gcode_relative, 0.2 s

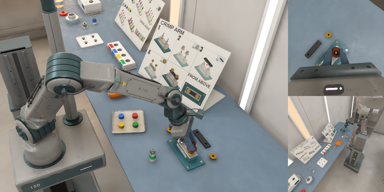R 349 502 86, 31 33 -89, 71 -70 -1, 23. Base. Camera 915 42 929, -69 32 -65, 42 91 0

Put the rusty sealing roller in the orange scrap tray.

G91 G1 X-2.3 Y-0.3 Z25.9 A-0.1 B0.1 C0.9 S0.0
